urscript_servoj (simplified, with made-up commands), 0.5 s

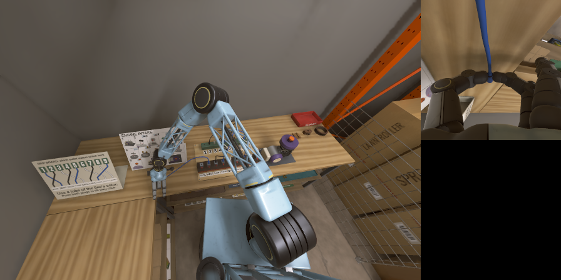R joints -25 69 40 105 121 -18 73, 344 600 37, -21 29 -93, -89 -44 7, 7, tips 0 -18 156, 30 100 175, 0 12 160, -30 98 175. Torso joints 660. Base. Head 3 53. Camera 14 207 1003, 60 3 -80, 5 -100 0
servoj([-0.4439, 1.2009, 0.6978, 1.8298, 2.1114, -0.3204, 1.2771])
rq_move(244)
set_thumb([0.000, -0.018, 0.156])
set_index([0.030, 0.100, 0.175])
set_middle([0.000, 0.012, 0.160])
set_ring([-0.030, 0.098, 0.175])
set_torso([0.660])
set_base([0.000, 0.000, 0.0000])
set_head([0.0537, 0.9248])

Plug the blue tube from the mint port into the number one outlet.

servoj([-0.4364, 1.2020, 0.7082, 1.8293, 2.1162, -0.3306, 1.2695])
rq_move(255)
set_thumb([0.000, -0.012, 0.154])
set_index([0.030, 0.097, 0.176])
set_middle([0.000, 0.001, 0.154])
set_ring([-0.030, 0.097, 0.175])
set_base([0.000, 0.000, 0.0002])
